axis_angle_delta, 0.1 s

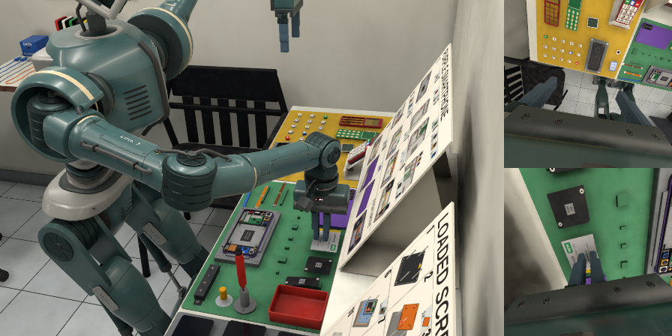R 522 -67 25, 0 0 -100, -100 -2 0, 9. L 365 338 320, 0 0 -100, 0 -100 0, 110. Base. Camera 698 -992 759, -28 81 -51, 95 29 -7

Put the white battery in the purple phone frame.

right position: 0.1 0.0 -0.4; rotation: 0.16 -0.98 0.12 0.1; gripper: 1.0
left position: 0.0 0.0 0.0
base: 0.0 0.0 0.0
